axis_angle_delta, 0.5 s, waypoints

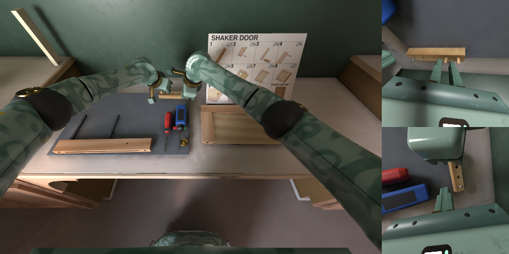R 687 32 842, 37 28 -89, 93 -2 38, 0. L 746 120 823, 54 -20 -82, 36 93 1, 18. Base. Head 0 53. Camera 181 0 1270, 60 0 -80, 0 -100 0

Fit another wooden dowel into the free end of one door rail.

right position: 0.0 0.0 0.0
left position: 0.0 0.0 -1.2; rotation: -0.12 -0.87 0.47 0.1
base: 0.0 0.0 0.0
head: -0.1 0.0
